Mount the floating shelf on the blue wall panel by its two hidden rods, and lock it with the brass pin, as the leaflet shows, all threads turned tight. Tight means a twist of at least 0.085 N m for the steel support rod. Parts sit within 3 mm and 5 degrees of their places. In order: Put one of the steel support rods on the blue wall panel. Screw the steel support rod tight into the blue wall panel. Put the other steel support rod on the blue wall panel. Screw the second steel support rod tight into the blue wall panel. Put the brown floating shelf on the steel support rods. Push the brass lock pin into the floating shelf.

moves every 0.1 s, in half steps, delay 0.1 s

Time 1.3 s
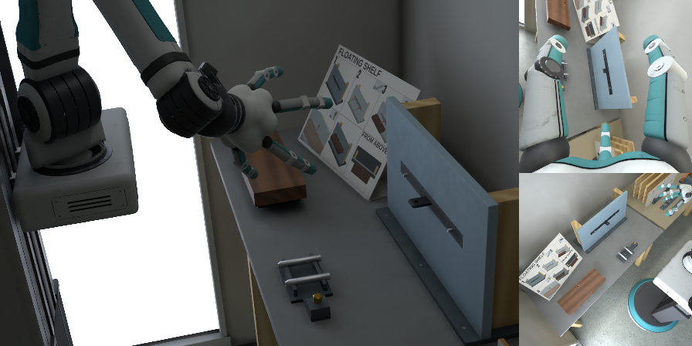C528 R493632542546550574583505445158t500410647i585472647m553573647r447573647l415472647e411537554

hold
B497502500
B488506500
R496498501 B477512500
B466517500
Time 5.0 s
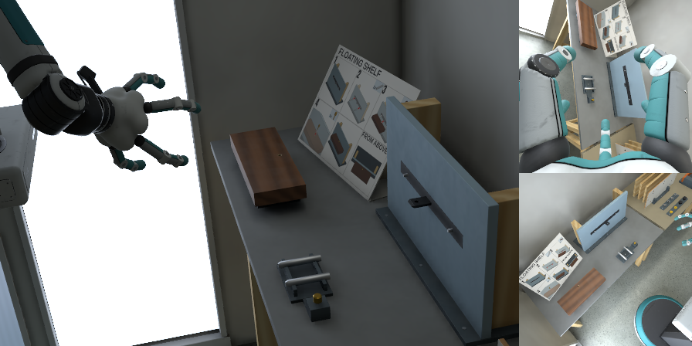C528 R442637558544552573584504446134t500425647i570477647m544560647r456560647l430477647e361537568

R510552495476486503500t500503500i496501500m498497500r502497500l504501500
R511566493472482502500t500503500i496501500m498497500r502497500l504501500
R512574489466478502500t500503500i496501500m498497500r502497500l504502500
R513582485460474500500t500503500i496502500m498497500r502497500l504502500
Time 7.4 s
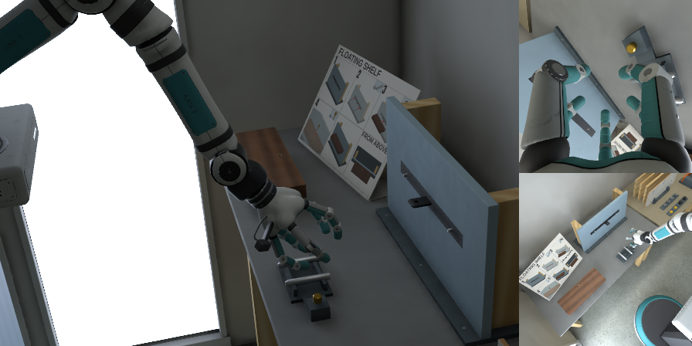C528 R509715582565576504477515596075t500453647i541487647m526536647r474536647l459487647e422577581

R512506556494474486500t500506500i494502500m496495500r504495500l506502500
R507504540497482491500t500506500i494502500m497495500r503495500l506502500
R501502523498488493500t500506500i494502500m497495500r503495500l506502500
R501498511t500506500i494502500m497495500r503495500l506502500
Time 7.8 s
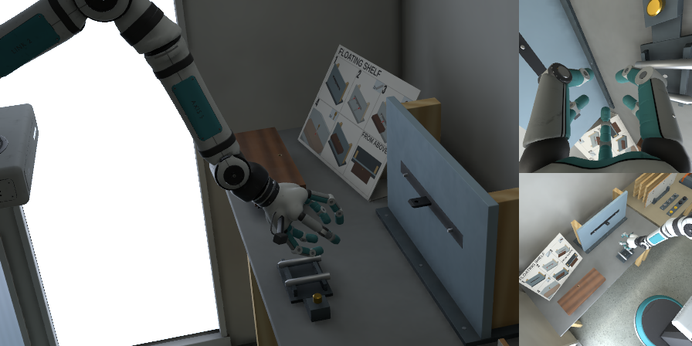C528 R512716594570570512462522590061t500460647i534489647m522530647r478530647l466489647e424580585

Rt500506500i494502500m496495500r504495500l506502500
R499498497t500506500i494502500m496495500r504495500l506502500
Rt500506500i494502500m496495500r504495500l506502500
Rt500506500i494502500m496495500r504495500l506502500
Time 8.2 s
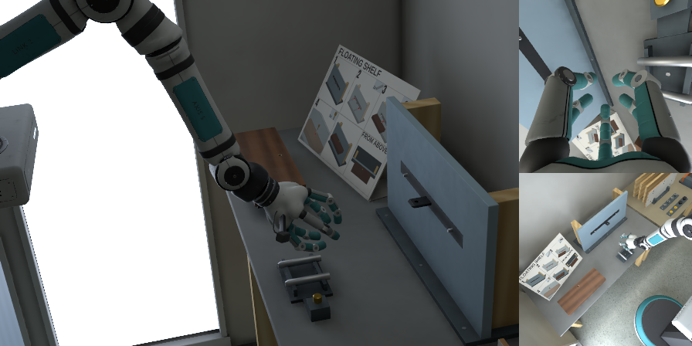C528 R513716595571569513461523589046t500468647i527491647m518524647r482525647l473491647e424581585

Rt500506500i494502500m496495500r504495500l506502500
Rt500506500i494502500m496495500r504495500l506502500
R497496497t500506499i494502499m496495499r504495499l506502499
Rt500506499i494502499m496495499r504495499l506502499
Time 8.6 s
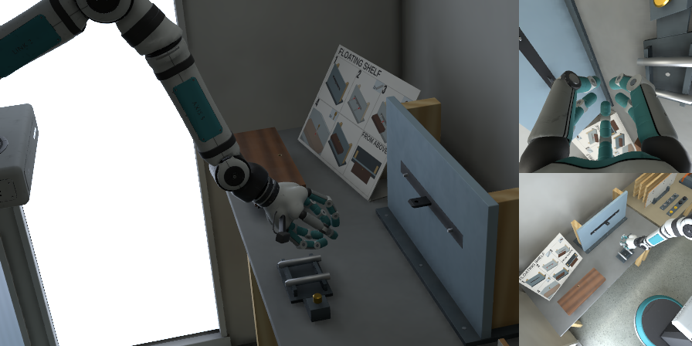C528 R512716595571569513461522589032t500475647i521494647m513519647r487519647l479494647e424580585

Rt500505500i494502500m497495500r503495500l506502500
Rt500504500i495501500m497496500r503496500l505501500
Rt500504500i495501500m497496500r503496500l505501500
Rt500505500i495502500m497495500r503495500l506502500
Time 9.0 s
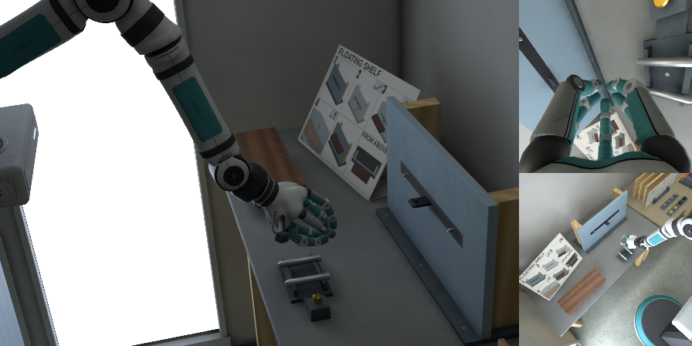C528 R512716595571569513461522589019t500481646i514495647m510514647r490514647l486495647e424580585

Rt500505500m497495500r503495500
R498500499t500505500
R498512499t500505500
R496526499t500503498i494502496m496494496r504494496l506502496
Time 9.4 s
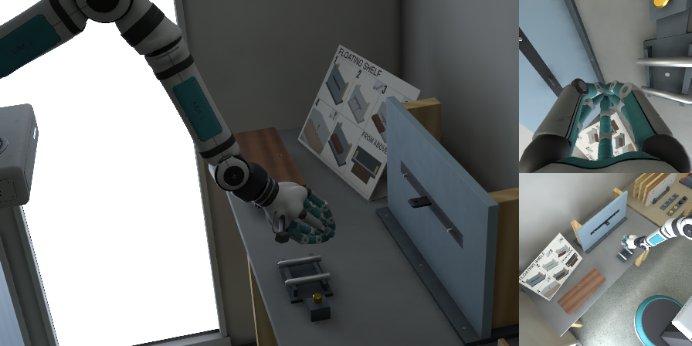C528 R512716595571569513461522589010t500487647i511497648m507510648r493510648l490497648e424581585

R496532499t500503500i499500499m499498499r501498499l501500499
R498530499
R498518499
hold
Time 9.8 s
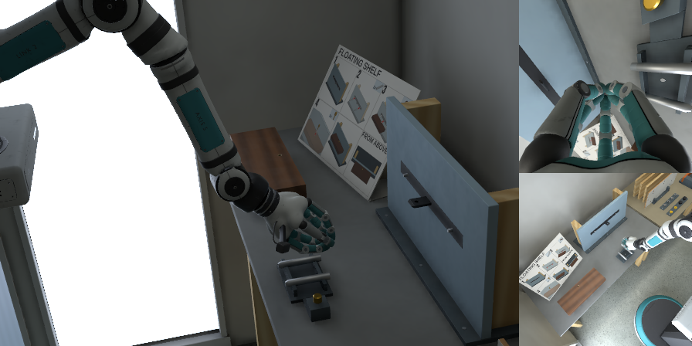C528 R512723595571569513461522589008t500488648i511496647m507510647r493510647l489496647e427586585

hold
hold
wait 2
R505512497501500504500
R512526495500498508500
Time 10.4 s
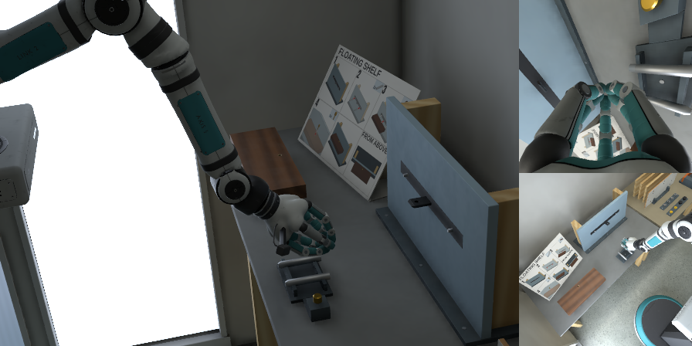C528 R512723595570570513461522589008t500488648i511496647m507510648r493510648l489497647e427587585

R519542493498498512500
R523552493498500514500
R516550495497500510500
R503538497499500504500
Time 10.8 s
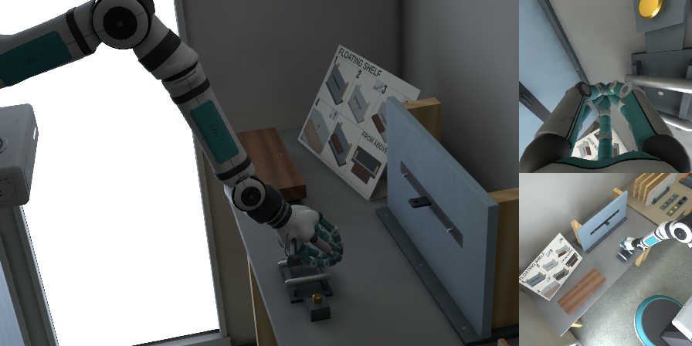C528 R517734594564576513459520589008t500488648i511496647m507510648r493510648l489497647e431596584

R489520496499500502500
R479504493
R473498494
R475498494
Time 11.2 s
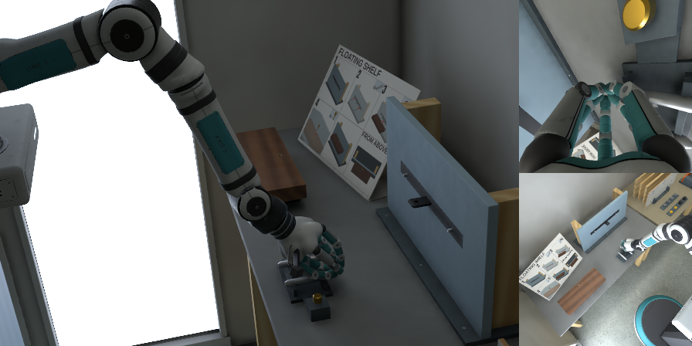C528 R514738593563577513458520589008t500488648i511496647m507510647r493510648l489497647e431597584

hold
R494500498
hold
hold
